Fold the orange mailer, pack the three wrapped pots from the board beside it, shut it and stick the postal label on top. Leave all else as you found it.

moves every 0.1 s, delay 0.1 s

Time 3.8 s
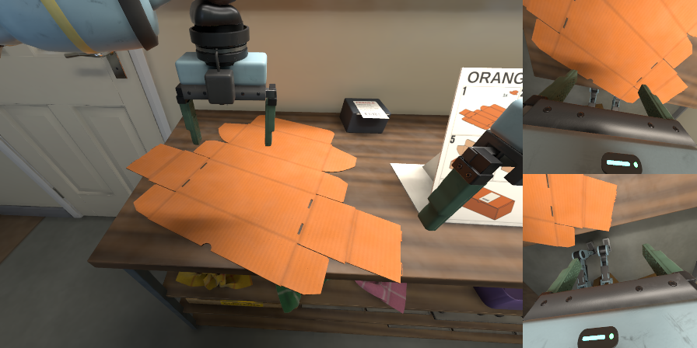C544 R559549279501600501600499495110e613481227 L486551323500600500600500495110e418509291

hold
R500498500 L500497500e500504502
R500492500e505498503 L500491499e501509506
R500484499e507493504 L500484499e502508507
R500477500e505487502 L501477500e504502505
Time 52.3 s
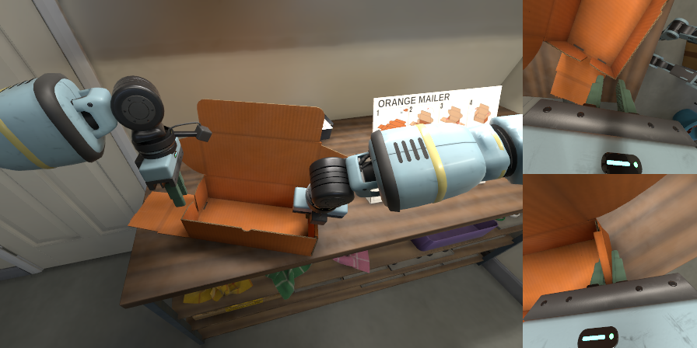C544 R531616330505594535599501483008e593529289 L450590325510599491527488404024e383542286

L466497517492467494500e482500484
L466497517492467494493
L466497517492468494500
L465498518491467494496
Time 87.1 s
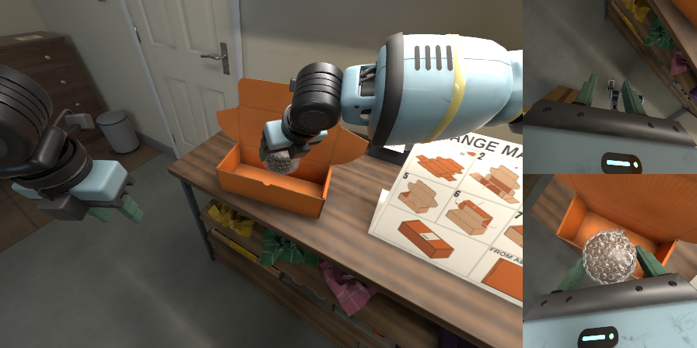C544 R507578351484584552596500529086e585520289 L438576302501598518600500495045e366533266

R462513544501497500500e448523514
R464512542501497500500e448521508
R472510532501497500500e456520505
R481504521e469513501
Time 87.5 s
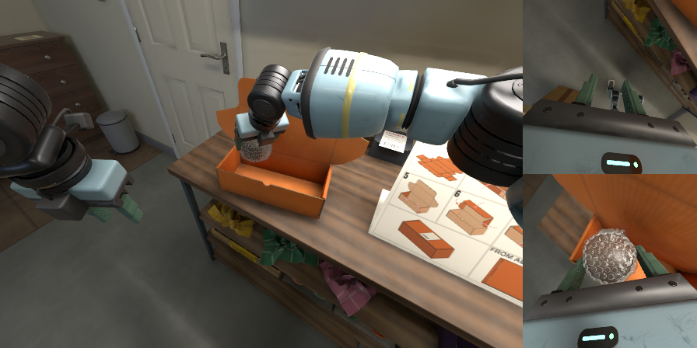C544 R490584371482584551594500534086e559532296 L438576302501598518600500495045e366533266

R492502510e483506501
hold
hold
R500498500
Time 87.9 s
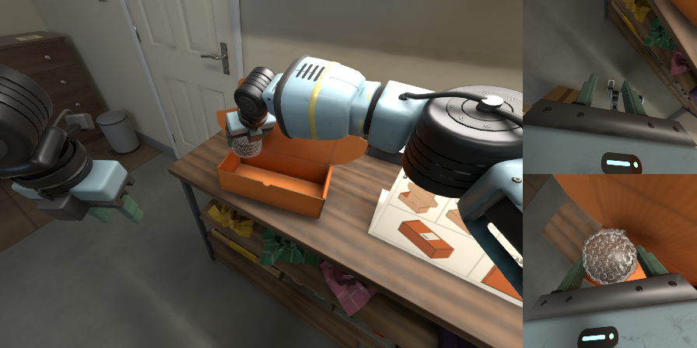C544 R487586375482584551594499535086e554534296 L438576302501598518600500495045e366533266

hold
hold
R501510498
R501521497
R502531498
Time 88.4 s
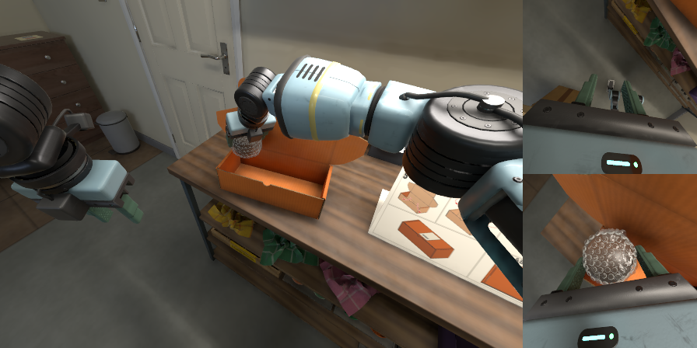C544 R487587375481584552594499535086e555534296 L438576302501598518600500495045e366533266

R501535499
R500538499e497518501
R500536499e497517500
R500528500e496516500
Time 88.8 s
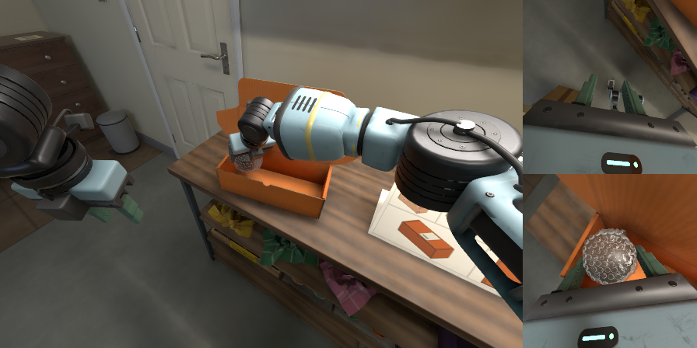C544 R487604375481584551594500535086e554544297 L438576302501598518600500495045e366533266

R500519500e496511500
R500514499e498507500
R500511499500500500510e498506500
R500506500500500500509
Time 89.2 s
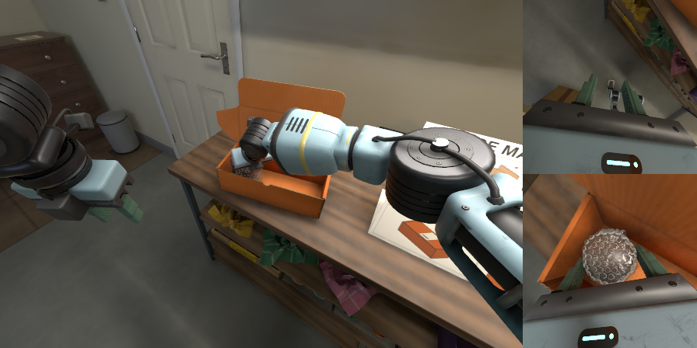C544 R487611375481584551594500535086e553547297 L438576302501598518600500495045e366533266

hold
hold
hold
hold
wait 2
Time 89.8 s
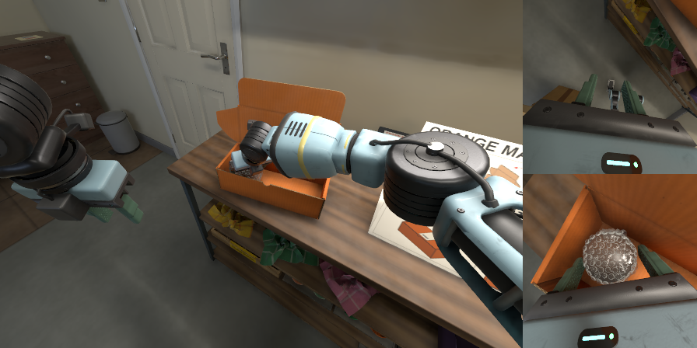C544 R487613375481584551594500535095e553548297 L438576302501598518600500495045e366533266

R501500500
hold
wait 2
R500486500
R500471500
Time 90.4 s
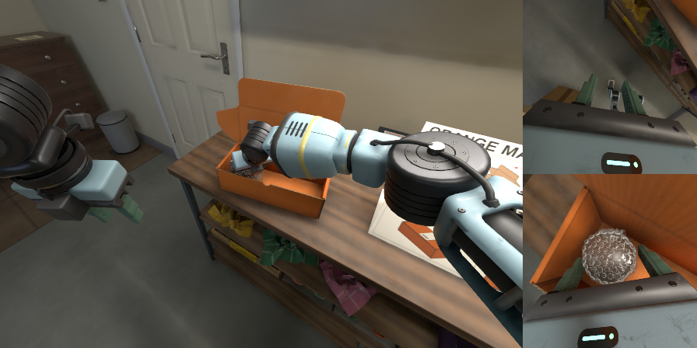C544 R487613375481584551594500535095e553547297 L438576302501598518600500495045e366533266

R500459500
R501457498e506475500
R510460492e520471498
R521467484e532472498
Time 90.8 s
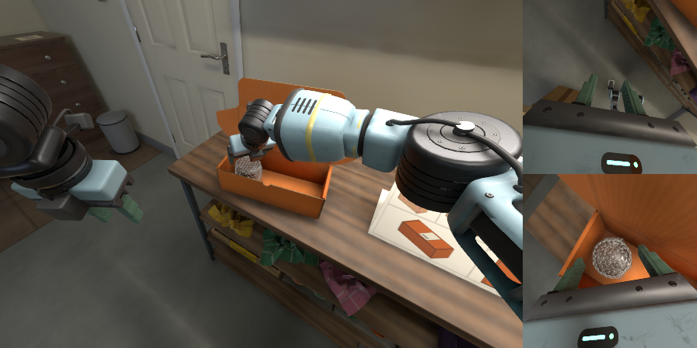C544 R487598375481584552594500535095e556540297 L438576302501598518600500495045e366533266

R535477475e548476495
R547486468e561480490
R553490467499501501500e561482486
R554490467498503500500
